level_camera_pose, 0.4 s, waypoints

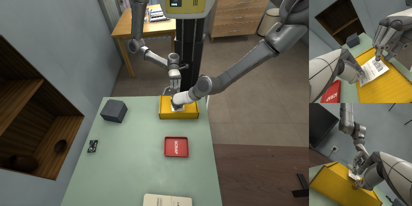R 48 622 533, -3 69 -72, -3 -72 -69, 10, tips 15 32 135, 17 68 136, 7 48 80, -11 44 71. L 44 635 445, -4 99 10, 100 5 -6, 0, tips 18 -46 133, 18 -55 135, 7 -48 68, -11 -47 60. Base. Camera 715, -11 79 60, 99 14 0
R512656383497569428497428431010t500500500i500500500m500500500r500500500 L511659361496599510600505494000t500500500i500500500m500500500r500500500 B500500500

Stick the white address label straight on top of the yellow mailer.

R512656385497570429497429430010r500500499 L511660361496599510600505494000t504470485i507533482
